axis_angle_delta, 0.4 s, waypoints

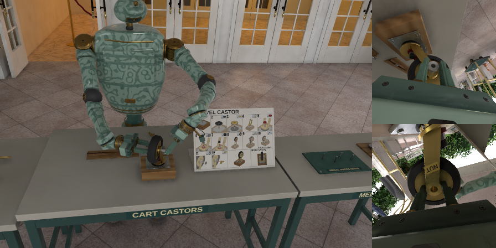R 586 139 163, 29 96 1, -94 28 18, 36. L 606 223 165, 17 -55 -82, 91 -23 34, 25. Base. Camera 1626 210 902, -86 7 -50, 5 100 6

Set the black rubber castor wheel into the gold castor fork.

right position: 0.1 0.6 0.2; rotation: 0.94 -0.33 -0.10 0.5; gripper: 0.1
left position: -0.3 -0.9 0.1; rotation: -0.80 0.05 -0.60 0.4; gripper: 0.0
base: 0.0 0.0 0.0
